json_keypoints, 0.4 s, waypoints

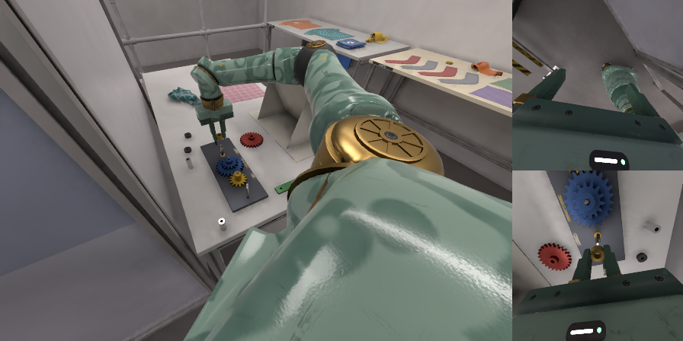R 474 -491 963, 0 -1 -100, 57 82 -1, 22. L 410 389 1099, 0 -1 -100, 0 -100 1, 110. Base. Head -62 48. Camera 99 -70 1384, 31 -59 -74, -88 -47 0
{"right": {"points": [473.8, -490.0, 1082.6, 461.7, -508.5, 962.8, 486.0, -473.9, 962.4]}, "left": {"points": [409.2, 389.5, 1218.6, 409.6, 323.9, 1099.0, 409.5, 453.9, 1098.3]}, "base": [0.0, 0.0, 0.000], "head": [-1.083, 0.838]}

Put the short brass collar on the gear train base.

{"right": {"points": [473.0, -491.1, 1065.6, 464.3, -504.6, 945.7, 481.7, -479.9, 945.5]}, "left": {"points": [409.2, 388.9, 1218.2, 409.4, 324.0, 1098.1, 409.2, 454.0, 1098.2]}, "base": [0.1, 0.3, 0.000]}
